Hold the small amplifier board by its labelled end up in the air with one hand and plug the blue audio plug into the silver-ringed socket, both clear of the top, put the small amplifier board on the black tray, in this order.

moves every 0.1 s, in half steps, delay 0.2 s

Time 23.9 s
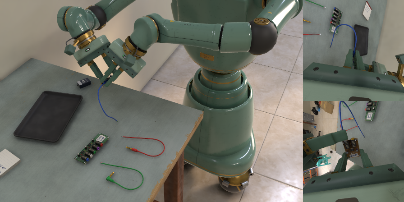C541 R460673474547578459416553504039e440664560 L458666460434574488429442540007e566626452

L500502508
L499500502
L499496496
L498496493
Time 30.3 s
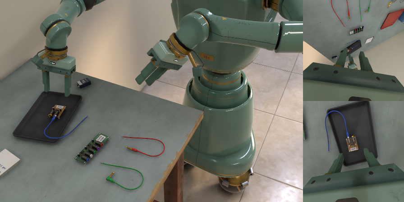C541 R412686478481596478405488529062e432643560 L488656446432573491445441441036e597622443

R506474508473500521500
R506474508474500519500
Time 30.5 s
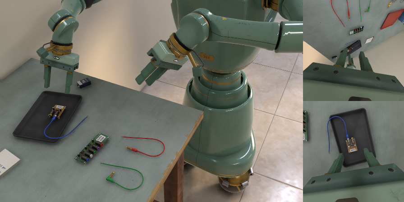C541 R413684479474591469406483530062e430644567 L488656446432573491445441441036e597622443

R506478508477500516500
R505482506482500513500
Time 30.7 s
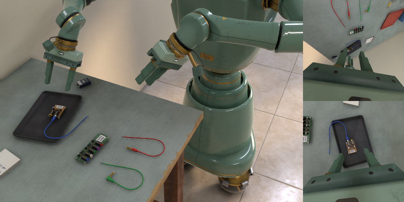C541 R413681480466585460408479532062e429644572 L488656446432573491445441441036e597622443

R503490503
hold
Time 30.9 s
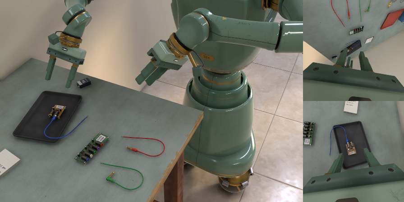C541 R414678481461579453409476534062e428646576 L488656446432573491445441441036e597622443

hold
R500500500
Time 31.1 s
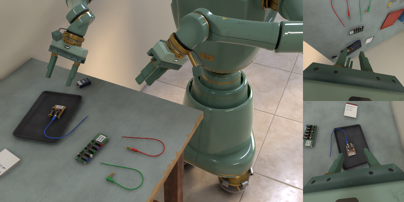C541 R414677481458576450410474535062e428646578 L488656446432573491445441441036e597622443

hold
hold
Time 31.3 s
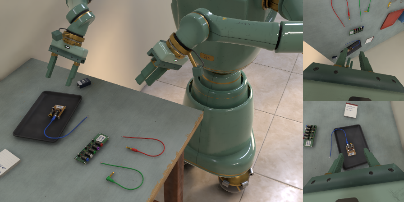C541 R414677481459576450410474535062e428646578 L488656446432573491445441441036e597622443

hold
hold
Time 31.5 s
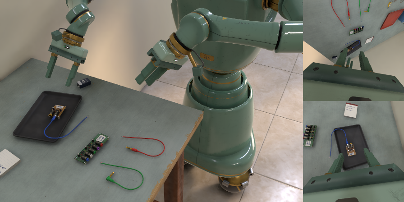C541 R414677481459576450410474535062e428646578 L488656446432573491445441441036e597622443

hold
hold
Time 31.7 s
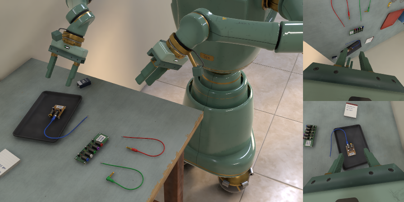C541 R414677481459576450410474535062e428646578 L488656446432573491445441441036e597622443

hold
hold
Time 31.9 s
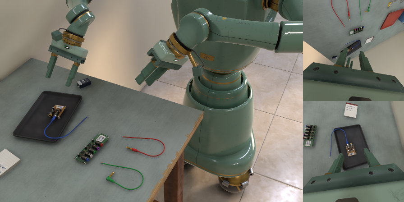C541 R414677481459576450410474535062e428646578 L488656446432573491445441441036e597622443

done
